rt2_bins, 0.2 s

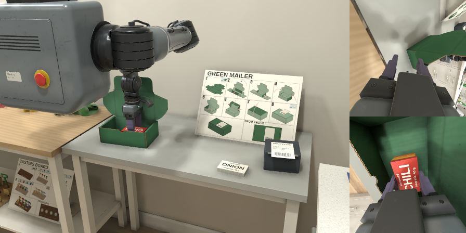R 435 0 50, 0 0 -100, 100 5 0, 57. L 520 241 150, 3 -64 -76, -43 -70 57, 52. Base. Camera -689 -658 616, 86 36 -37, 37 -93 -3

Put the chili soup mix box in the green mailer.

0 128 128 128 127 127 128 73 128 128 128 128 128 128 113 128 128 128
